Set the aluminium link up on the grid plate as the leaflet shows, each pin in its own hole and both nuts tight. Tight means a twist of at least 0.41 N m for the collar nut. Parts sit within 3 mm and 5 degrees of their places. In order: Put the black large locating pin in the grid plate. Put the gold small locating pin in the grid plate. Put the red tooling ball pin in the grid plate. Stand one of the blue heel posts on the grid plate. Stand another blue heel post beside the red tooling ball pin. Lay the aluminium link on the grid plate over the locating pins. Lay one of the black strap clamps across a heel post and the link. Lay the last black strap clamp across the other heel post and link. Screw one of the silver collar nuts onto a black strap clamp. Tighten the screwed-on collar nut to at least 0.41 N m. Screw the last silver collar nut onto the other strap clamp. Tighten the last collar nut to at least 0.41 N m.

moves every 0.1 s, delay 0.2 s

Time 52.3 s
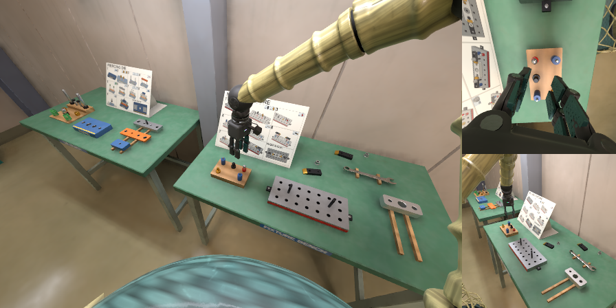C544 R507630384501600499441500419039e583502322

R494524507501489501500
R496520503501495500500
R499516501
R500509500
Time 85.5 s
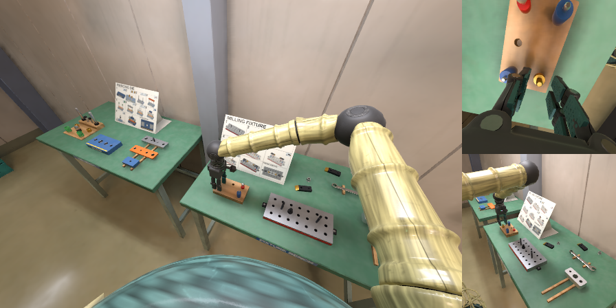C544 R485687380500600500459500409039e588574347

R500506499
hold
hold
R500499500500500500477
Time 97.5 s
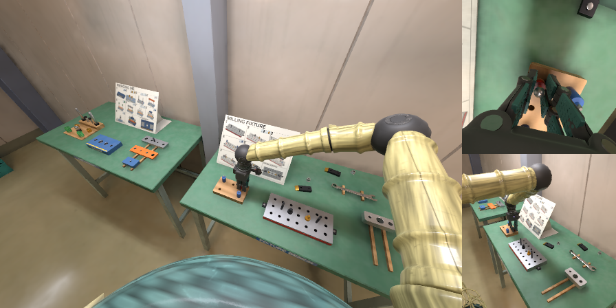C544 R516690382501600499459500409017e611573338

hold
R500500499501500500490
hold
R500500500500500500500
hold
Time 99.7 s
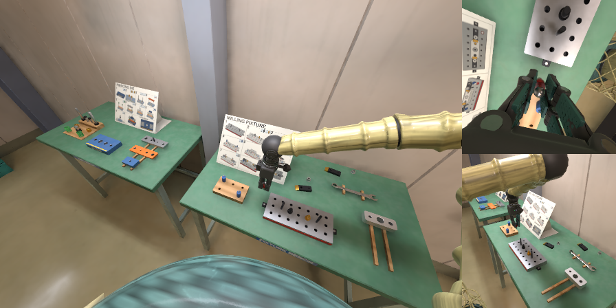C544 R547665361501600500459501409017e644554313

R543501470e536500458
R542500470e536501455
R542500470e534502453
R543500470e531502451
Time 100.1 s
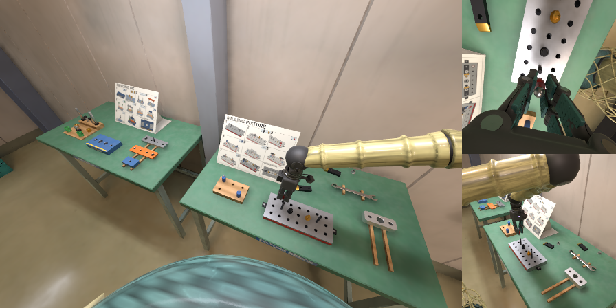C544 R564665349501600500459500409017e660554294

R543501471e530504448
R542501471500500500500e528506445
R542501471e525508443
R539503473e521510446
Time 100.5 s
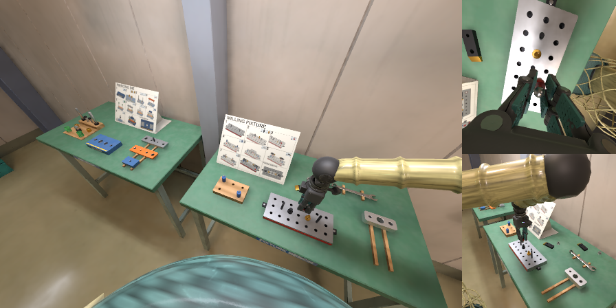C544 R585666334500600500459500409017e674557270

R534508476e516512453
R526515483e511512467
R517521488e505512484
R509525493e501511498
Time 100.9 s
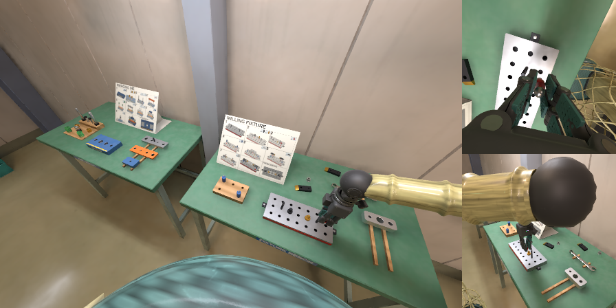C544 R600669324500600500459500409017e681562250

R504527497e500509505
R502524499e499509507
R500518500
R499510499
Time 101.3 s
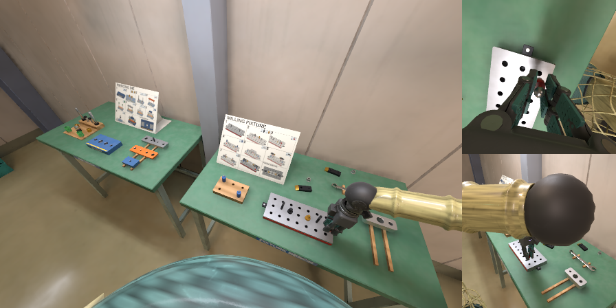C544 R604681322501600500459500409017e682566250

hold
R499499500
hold
hold
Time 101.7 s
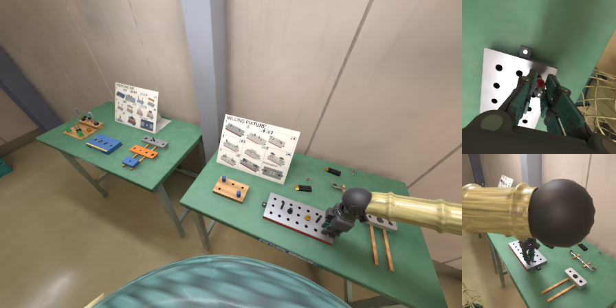C544 R603683322501600500459500409017e682567252

hold
hold
R500501500
R500503501
R500504501
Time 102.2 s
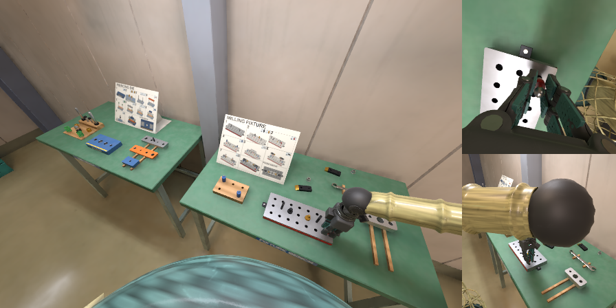C544 R604684322501600500459500409017e682567252

R500505500
R500507499
R500509499
R499510500
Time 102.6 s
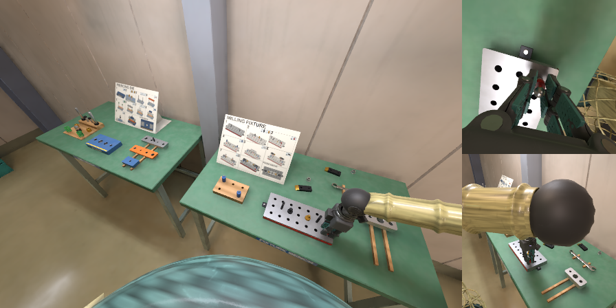C544 R604686322501600500459500409017e681568253

R499509500
R500505500
hold
hold
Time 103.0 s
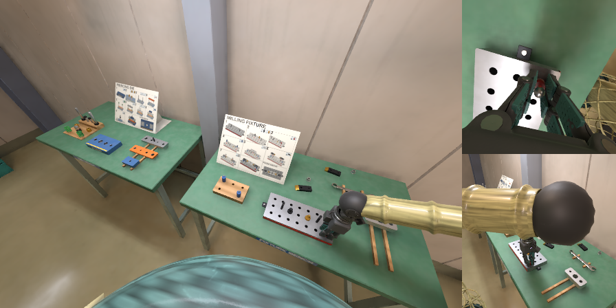C544 R604689322501600500459500409017e681568255

R500502500500500500514
hold
hold
R499500500
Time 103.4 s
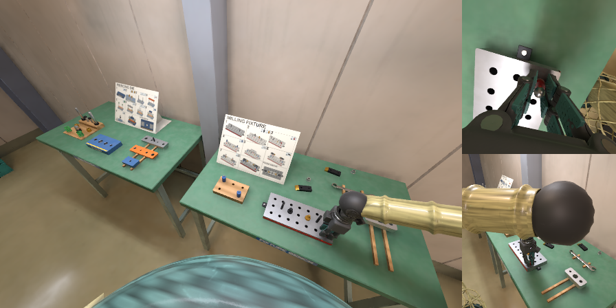C544 R604690322501600500459500409029e681569255

R499496500
R499488500
R499478500e503495488
R499468500e503491485
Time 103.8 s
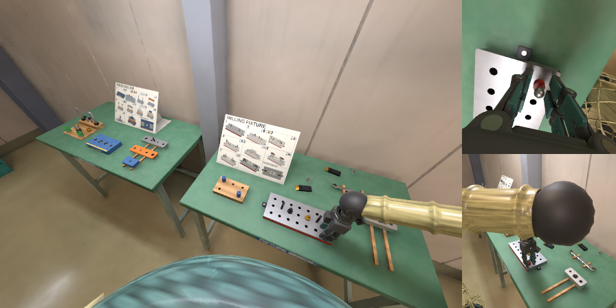C544 R604688322501600500459500409031e681568254

R497464501e501488489
R493464505e500487495
R483473512499500500506e495486515
R470487519e487487541
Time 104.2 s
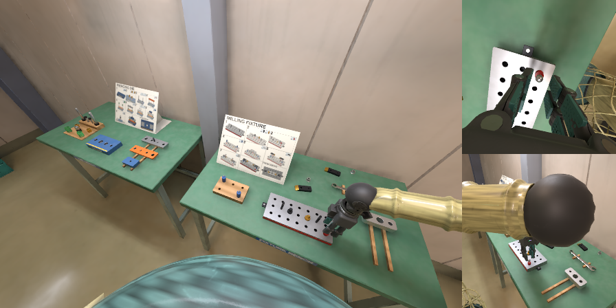C544 R602673323501600500459501409031e682564249

R461496526e481488556
R457499528e477491559
R456500527e475493557
R457500526e474495553
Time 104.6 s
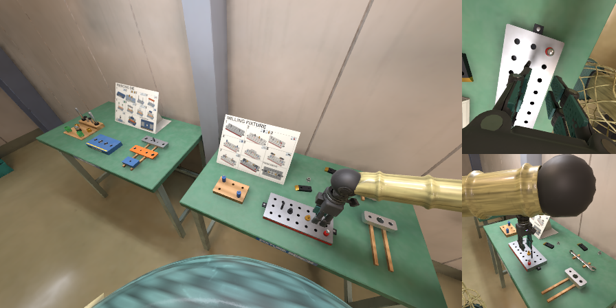C544 R587669333501600499459500409037e674558270

R457500527e471497551
R457501528e468499549
R456501528e468500546
R456500528e467501543
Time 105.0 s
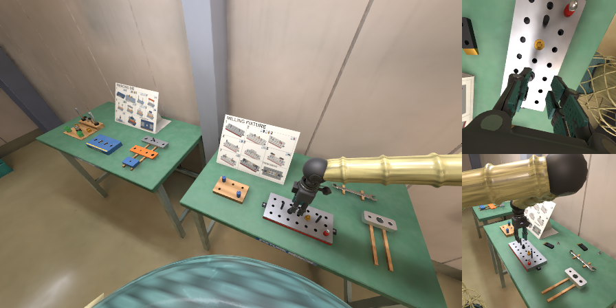C544 R568670345501600499459500409037e661556294

R457500527e466501540
R457500527e463503539
R457500528e463502536
R457501528e462503534
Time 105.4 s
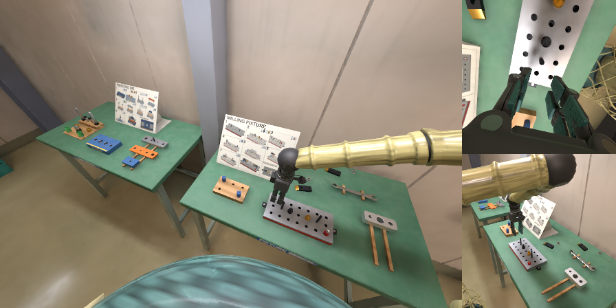C544 R549670357501600499459500409037e646557312

R457500527e461506532
R456500527500501500500e462508530
R456501528e461508528
R457501528501500500500e459506526
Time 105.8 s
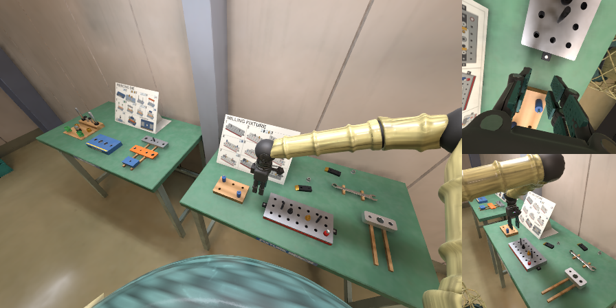C544 R529670369501600499459499409037e628559327

R457500527e461507523
R457500527e461507521
R458501528e459508520
R458501528e459509518
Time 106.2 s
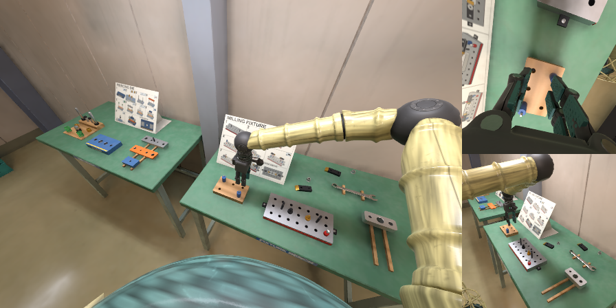C544 R508671383501600499459500409037e610562338

R462503524e463511515
R469507520e468512512
R480511513
R491515506
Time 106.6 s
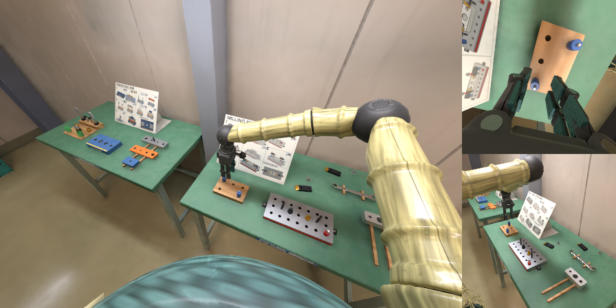C544 R492673393501600499459499409037e594567345

R499513502
hold
hold
hold
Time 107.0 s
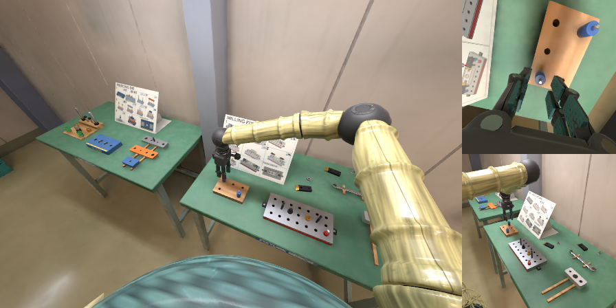C544 R491677394501600499459500409037e590570346

hold
R500500500
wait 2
R499507499
R499515499e496511502
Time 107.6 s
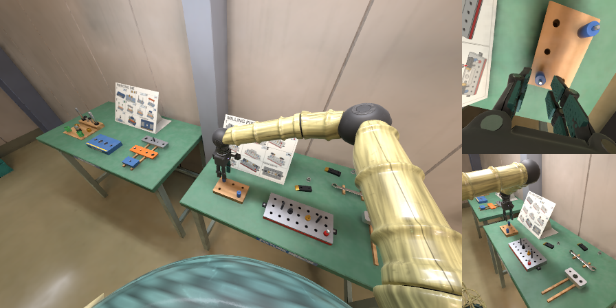C544 R491677394501600500459500409037e590570346

R499522499e496515502
R499523499e498516501
R499519499
R500512499
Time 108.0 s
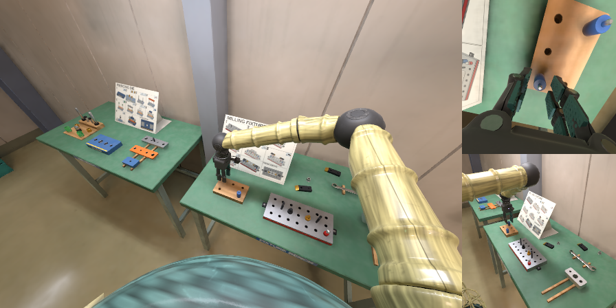C544 R491685393501600499459500409037e589575346

R500505500
hold
hold
R500500500500500500476
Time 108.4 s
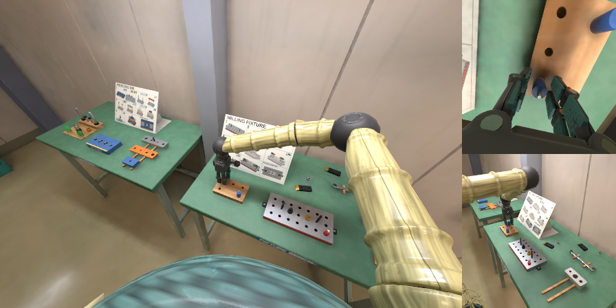C544 R491689393501600500459500409037e588577347

hold
hold
hold
hold
hold
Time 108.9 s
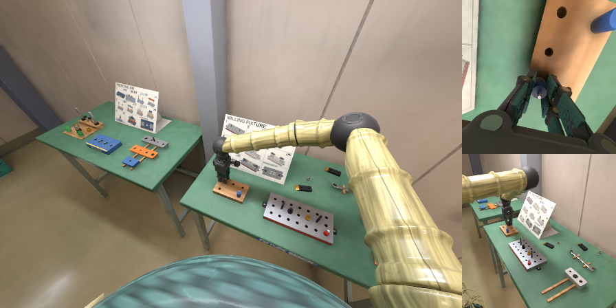C544 R491689393501600500459500409020e588577347

hold
R500499500500500500490
hold
hold
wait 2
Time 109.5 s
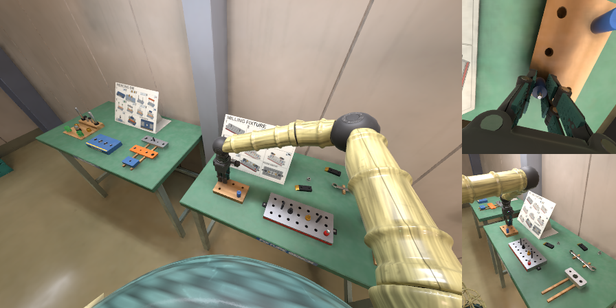C544 R491689393501600500459500409019e588577347

R500492499
R500483499
R503473498e509484497
R508467496e514480495
R518470490e523481492
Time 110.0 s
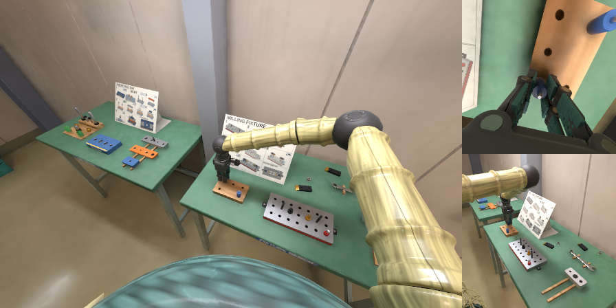C544 R491684393501600500459500409019e590573346

R527479484
R536491478
R541498475e540490483
R543502474e542495481
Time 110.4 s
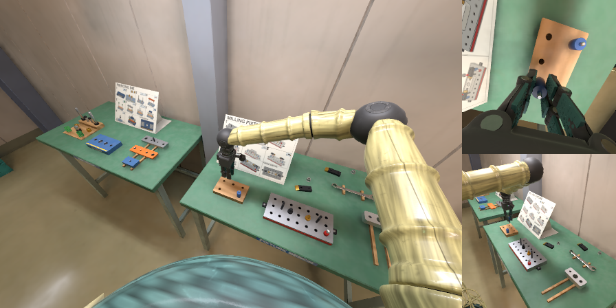C544 R502673386501600500459501409019e602564341

R545502474e542496479
R544502473e542494477
R543503473e540496476
R543502474e540497474
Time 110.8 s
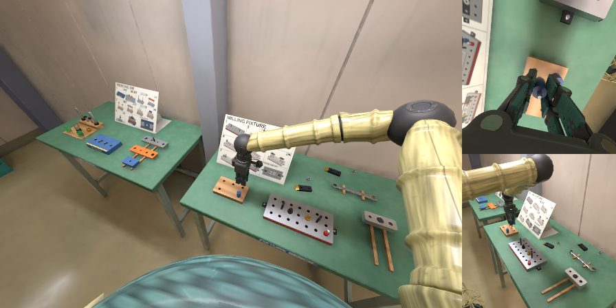C544 R522674375500600500459500409019e621562332

R544503474e539496472
R543502475e537495471
R541503475e534497471
R535506479e529500474
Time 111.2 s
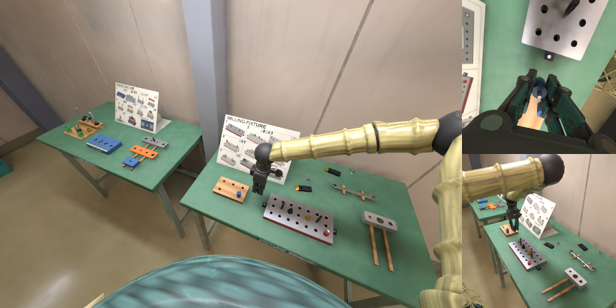C544 R539675365501600500459500409019e638561320

R526511484
R514514491
R505515497
R500509500500500500500
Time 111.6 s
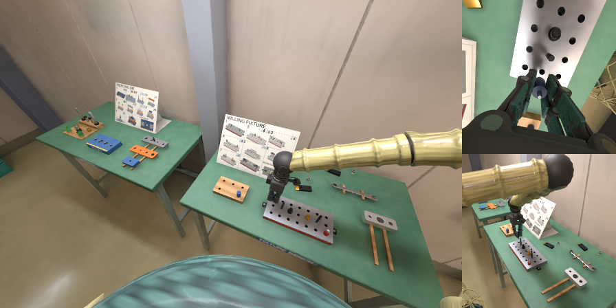C544 R553678357501600500459500409019e647561312

R499503500
hold
hold
hold
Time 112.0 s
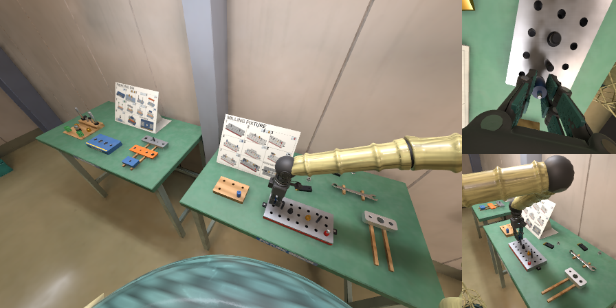C544 R553682356501600500459500409019e647563312

hold
hold
R498500499
R496502499
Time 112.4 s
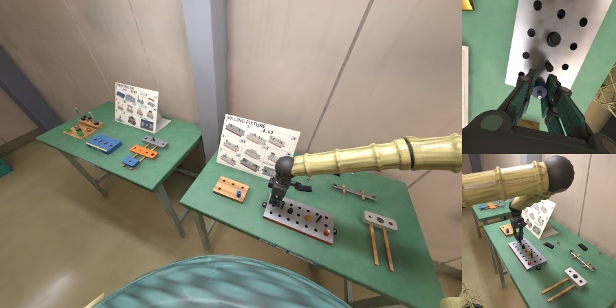C544 R553682356501600500459500409019e647563312

R496504499
R498506500e499507502
R500507500
R500509500
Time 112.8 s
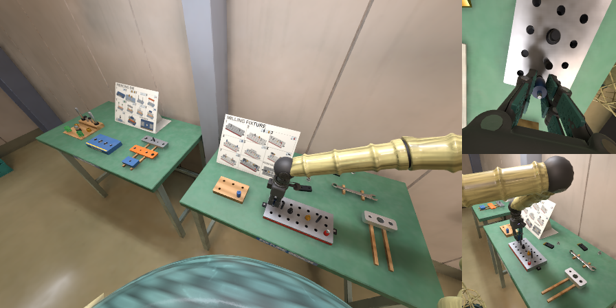C544 R552684356501600500459500409019e646564313

R500510500
R500508500
R500504500
R500501500
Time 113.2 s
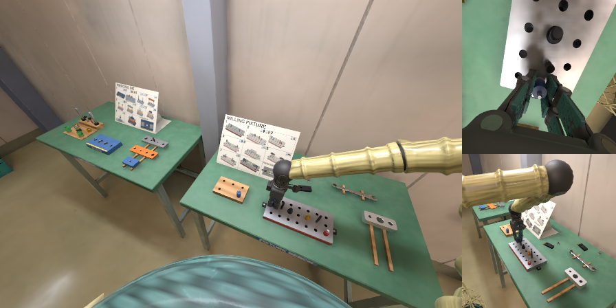C544 R552688356501600500459500409019e646567314

hold
hold
R500501500500500500511
hold
hold
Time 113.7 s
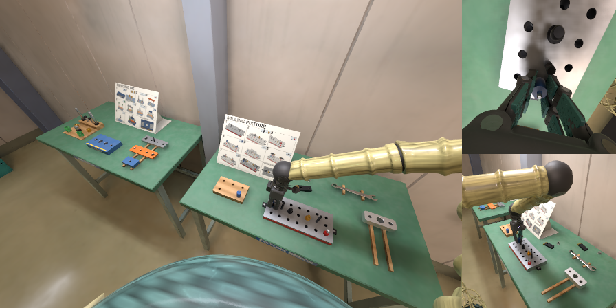C544 R552689356501600500459500409020e646567314

hold
R499495500
R499486500e502494497
R499476500e504489494
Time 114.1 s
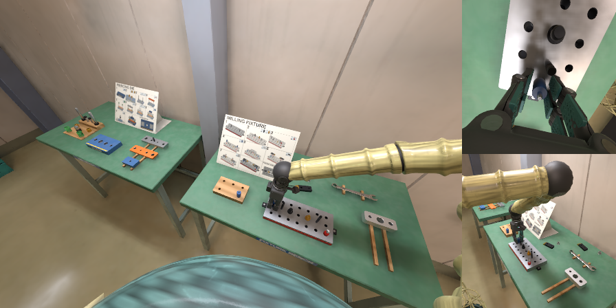C544 R552687356501600500459500409030e646567314

R497467501e503482494
R485469504500500500506e494482503
R468479510e478489519
R455490515e465496530
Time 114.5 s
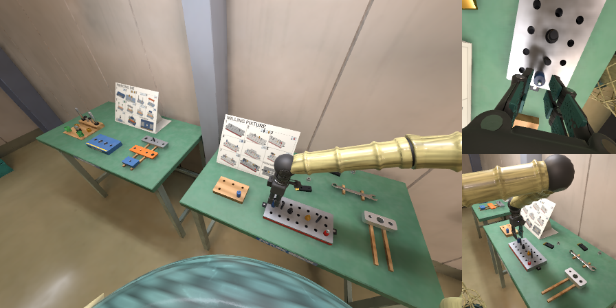C544 R549676357500600500459500409030e646560313

R449494517e460499533
R448495516e458502532
R449495515500499500500e457502530
R452499514e460505526
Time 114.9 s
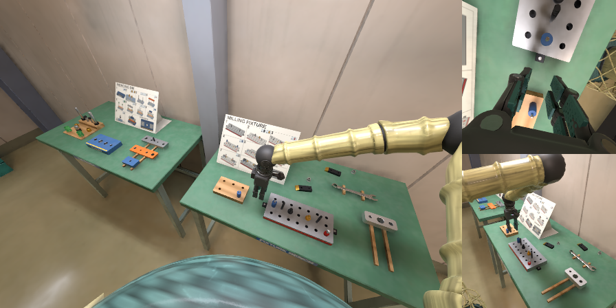C544 R529672363501600500458500409036e629559326

R459503513e465507521
R471508509e474509515
R487513504e487510508
R497513501e494510504
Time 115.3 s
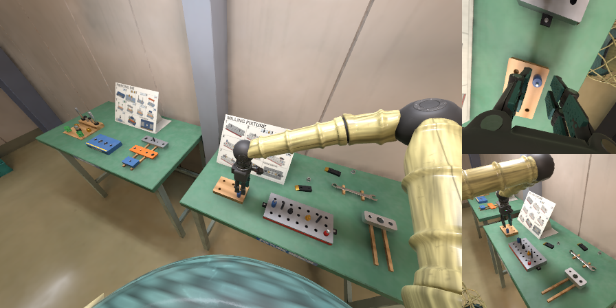C544 R511673369501600499459500409036e614562336

R500507500
hold
hold
hold
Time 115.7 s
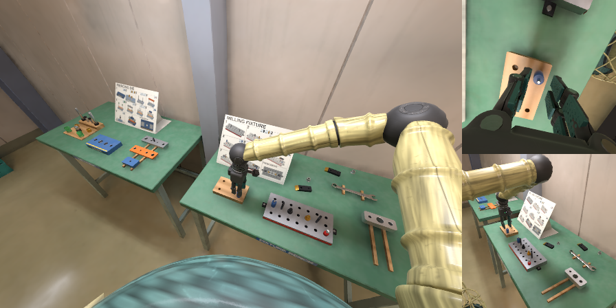C544 R510677369501600500459500409036e612564337

hold
R501507501
R501515501
R500521500e496513503
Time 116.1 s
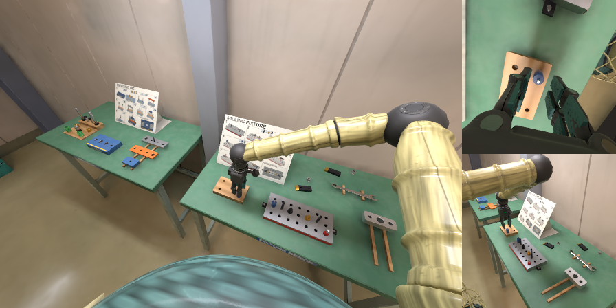C544 R510678369501600500459500409036e612565337

R501523500e496515503
R501519500e498513502
R500512500e497508502
R499506500e498503501
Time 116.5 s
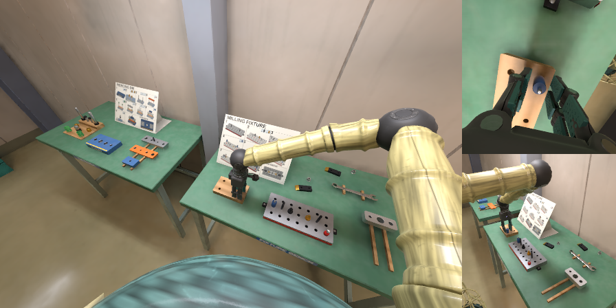C544 R510688369501600500459500409036e611570338

Re500502500
R500500499
R500499499500500500477
R500500500
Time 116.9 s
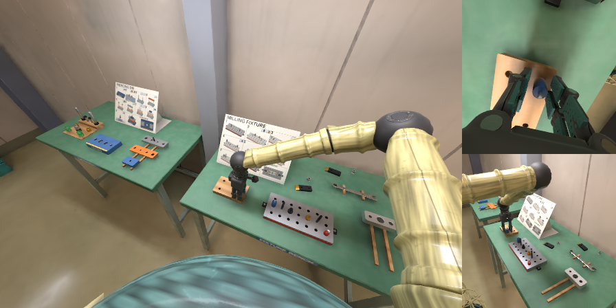C544 R510688369501600500459500409036e611571338

hold
hold
hold
R500500500500500500492
hold
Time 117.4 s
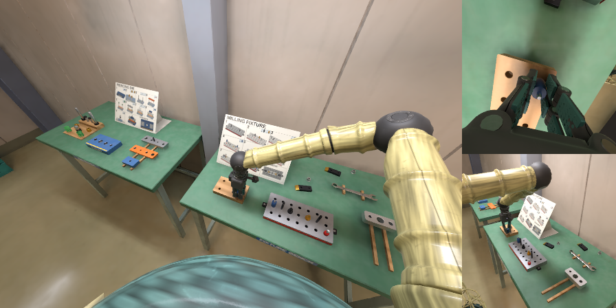C544 R510688369501600500459500409018e611571338

hold
R499492500
R499483500
R500471500e505482496
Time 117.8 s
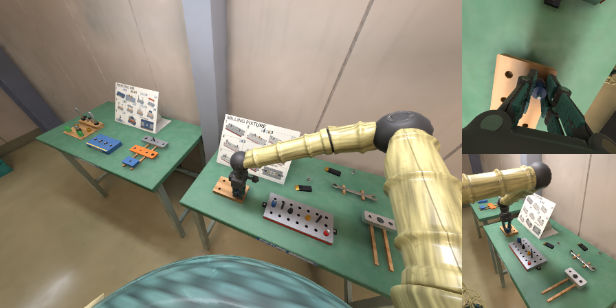C544 R510687369501600499459500409018e611570338

R500463500e508478494
R503461498e508478493
R509463497500500499500e514479490
R519470493
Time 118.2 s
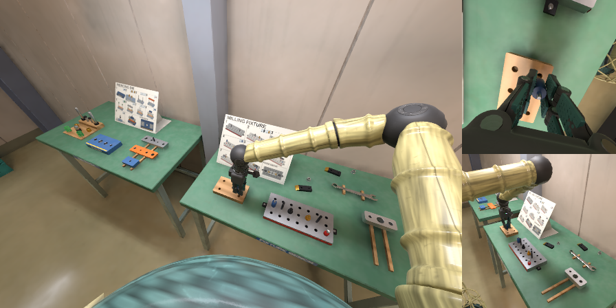C544 R511673369501600500459500409018e614561336

R530479488
R539489483e536490476
R545496482e541496472
R548500481e542498469
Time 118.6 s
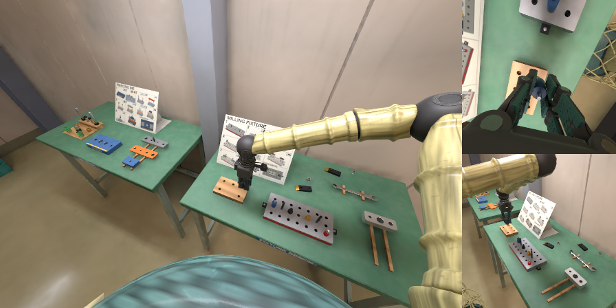C544 R521664365501600500459501409018e626554327

R548500481e542497466
R547500480e539498465
R547501480e538499463
R547501481500500500500e536499461
